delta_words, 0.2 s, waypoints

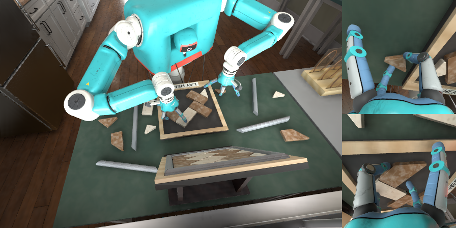R -28 595 443, 10 99 13, 61 -16 78, 52, tips 0 -33 123, 83 0 118, 0 33 123, -82 0 118. L 240 612 589, -6 100 3, -34 0 -94, 30, tips 0 21 123, 89 0 114, 0 -23 124, -89 0 114. Base. Camera 629, -4 81 59, 100 5 0

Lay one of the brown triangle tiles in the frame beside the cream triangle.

R up 3 tipaway 0 open 1t500500500i512500492m500500500r487500491 L up 6 away 1 close 14t500494498i494500504m500510496r505500503 B500500500
